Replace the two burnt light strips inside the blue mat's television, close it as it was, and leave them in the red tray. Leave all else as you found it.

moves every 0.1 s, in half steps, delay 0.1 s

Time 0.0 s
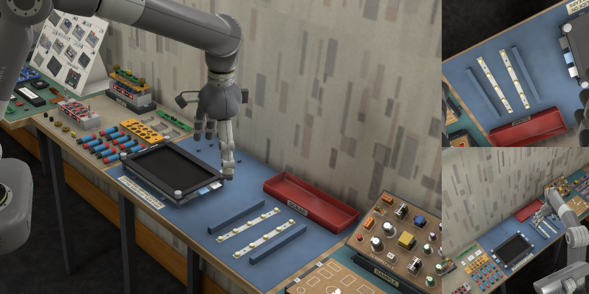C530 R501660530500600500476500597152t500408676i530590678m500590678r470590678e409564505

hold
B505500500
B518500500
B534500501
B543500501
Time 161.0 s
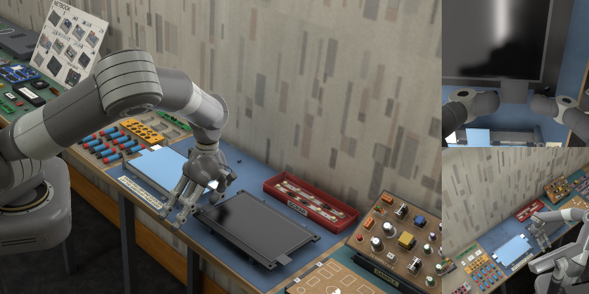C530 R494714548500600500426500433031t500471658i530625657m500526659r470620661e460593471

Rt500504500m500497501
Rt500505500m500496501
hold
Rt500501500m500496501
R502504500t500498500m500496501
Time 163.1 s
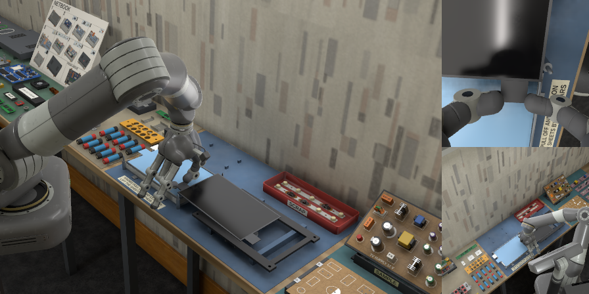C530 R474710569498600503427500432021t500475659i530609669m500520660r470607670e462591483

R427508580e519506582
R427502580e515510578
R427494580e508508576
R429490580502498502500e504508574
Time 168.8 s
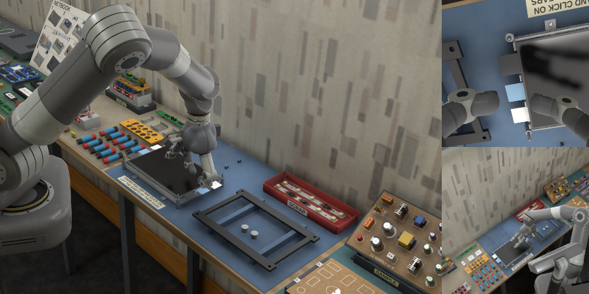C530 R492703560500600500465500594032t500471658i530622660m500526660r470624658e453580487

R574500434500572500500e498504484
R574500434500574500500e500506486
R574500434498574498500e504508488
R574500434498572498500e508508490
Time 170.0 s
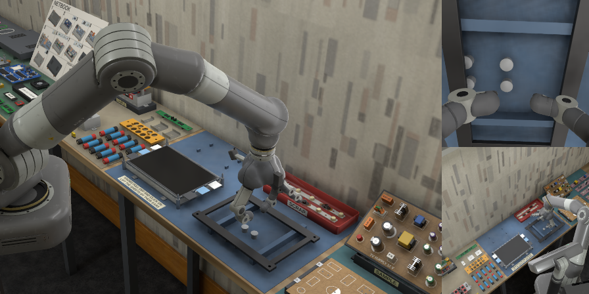C530 R527706529500600500575500566032t500471658i530622660m500526660r470624658e457586481

hold
Rt500497503m500504502
Rt500476512i500502497m500525511r500500499
Rt500443513i500501498m500559513r500502498
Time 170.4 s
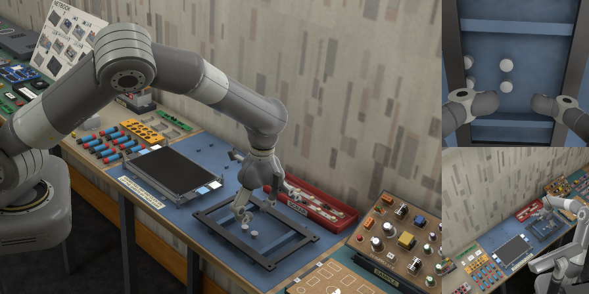C530 R527706529500600500575500567036t500469659i530622660m500528661r470624658e457586481

Rt500423500i500499499m500574503r500500499
Rt500432488i500503496m500563491r500497500
hold
Rm500519490
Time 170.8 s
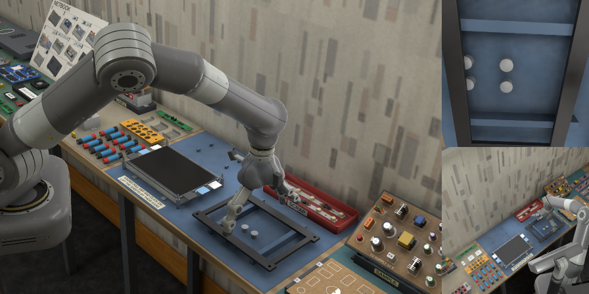C530 R527706529500600500574500567152t500390662i530620661m500609666r470618662e457586481

Rt500490493i500499499r500501498
hold
R500506500t500498500i500497502m500500499
R500520500t500503503i500497502m500498501r500499501
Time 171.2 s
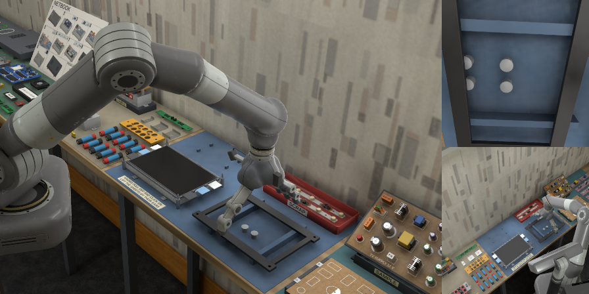C530 R527706529500600500574500567152t500381656i530619660m500618661r470618660e457586481

R498530502t500503503i500496502m500497502r500496502
R498534502i500498501r500498501
R498530502t500504503i500498502m500497502r500497502
R498522500t500500501i500499500m500500499r500501500
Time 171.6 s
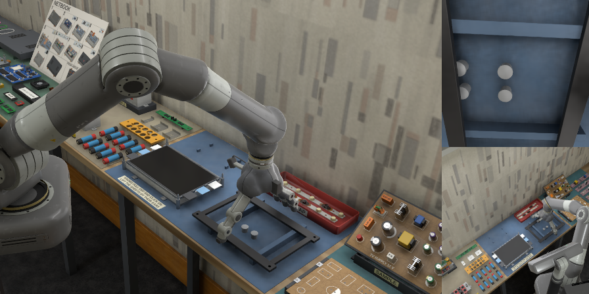C530 R526714529500600500575500567152t500384659i530616662m500615662r470615662e460589482

R500512500t500503502i500498501m500499500r500499501
Rt500500501r500498500
Rt500501500i500499500
Rr500499500
hold
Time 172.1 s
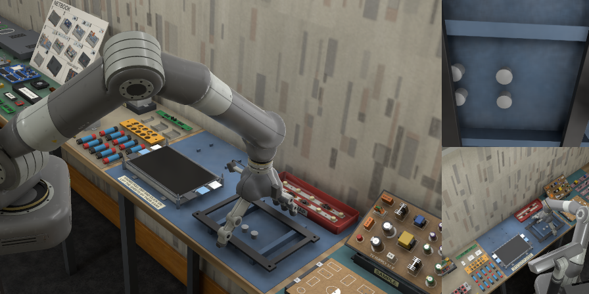C530 R526715529500600500574500567152t500386660i530613663m500613663r470613663e461589482

Rt500509508i500492506m500491507r500492507
Ri500488509m500488509r500488509
Rt500511509
Rt500507505i500494504m500493505r500492505
Rt500503502i500495503m500495503r500495503
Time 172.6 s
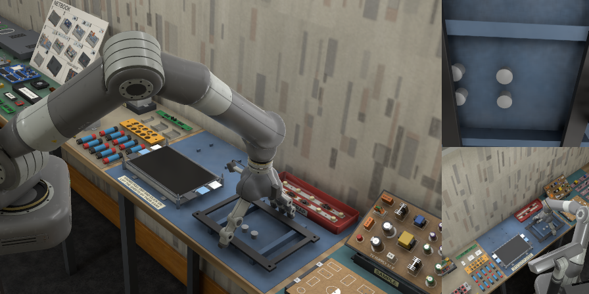C530 R526715529500600500574500567152t500393667i530603670m500604670r470604670e461589482

Rt500505503i500498501m500498501r500498501
Rt500511506i500496502m500496502r500495502
Rt500516508i500494503m500493503r500493503
R500496500
R500490500t500516508i500492504m500492504r500492504
R492474508
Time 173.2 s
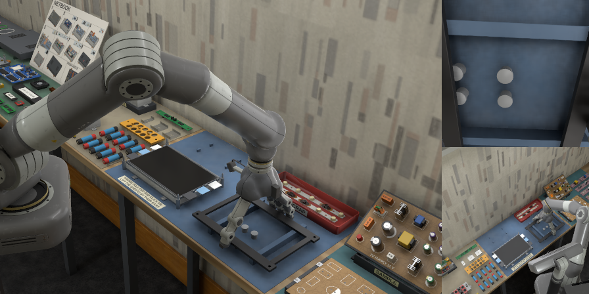C530 R526715529500600500574500567152t500396669i530601672m500601672r470601672e461589482

R478452524m500492504r500491504e476474506
R462448544e472468514
R444466562e476468526
R432486576e482474534
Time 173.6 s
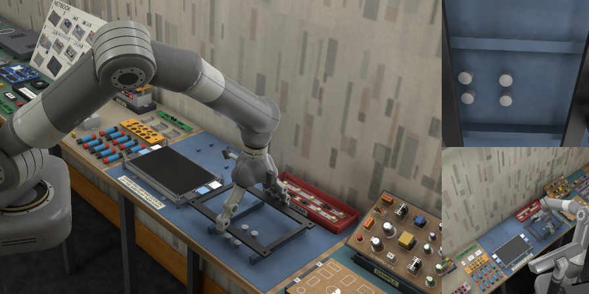C530 R522706535500600500574500567152t500396669i530601672m500601672r470601672e456584483

R427496580e486480538
R427500580e488482540
R427500582e490486542
R427498582e492488542
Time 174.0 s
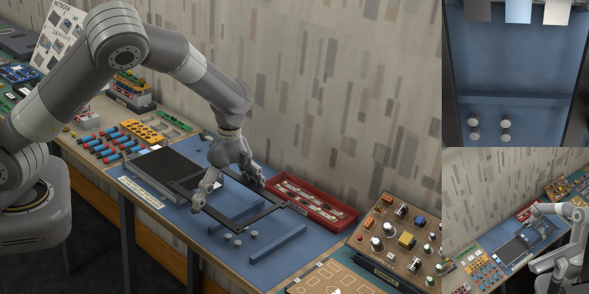C530 R504705554500600500575500567152t500396669i530601672m500601672r470601672e451578494

R427498580e494490542
R427500580e496492544
R427500580500498500500e496496548
R427500580
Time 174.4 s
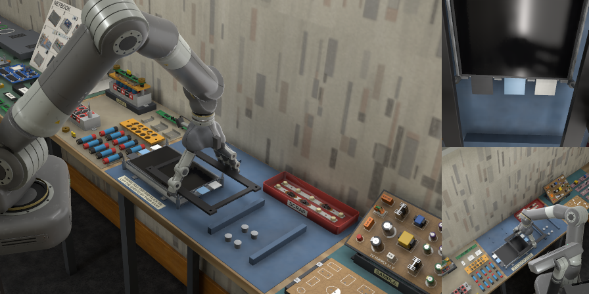C530 R489705570500600500575500567152t500396669i530601672m500601672r470601672e450576502

R429498580
R436498572
R448500558
R466502538
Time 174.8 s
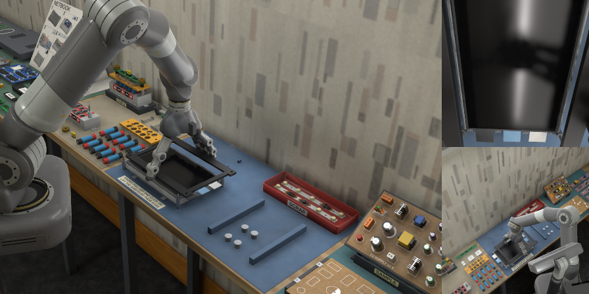C530 R472705589501600499574500567152t500396669i530601672m500601672r470601672e449576516

R486506516
R498508502
hold
hold
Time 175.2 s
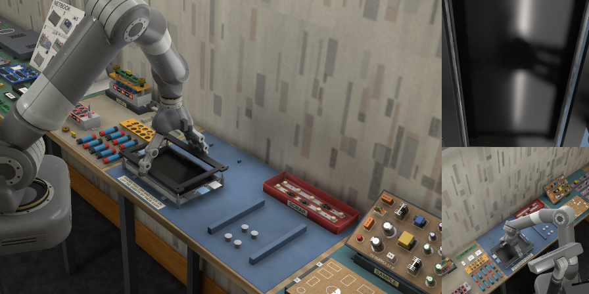C530 R469706593501600500574500567152t500396669i530601672m500601672r470601672e449576517

hold
R498506498
R498512498
R498516500t500514507i500492504m500491504
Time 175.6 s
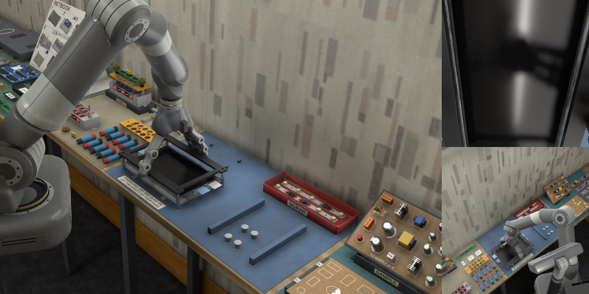C530 R469707593500600500574500567152t500396669i530601672m500601672r470601672e450577517

R500518500
R500520500
R500518500
R500510500
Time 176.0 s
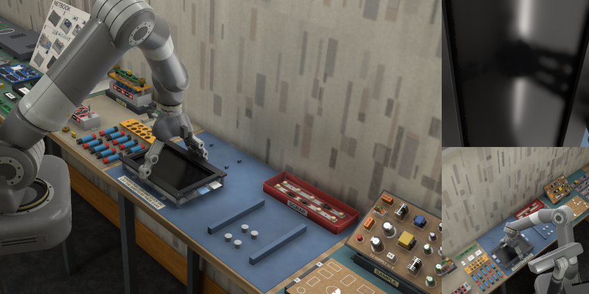C530 R469711593500600500574500567152t500396669i530601672m500601672r470601672e451578519

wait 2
Rt500511505i500494502m500494502r500493503
Rt500504502i500498501m500498501r500498501
Rt500499500i500501500m500501500r500501500
R498500500t500498499i500503499m500503499r500502499
Rt500497498i500503498m500503498r500503498
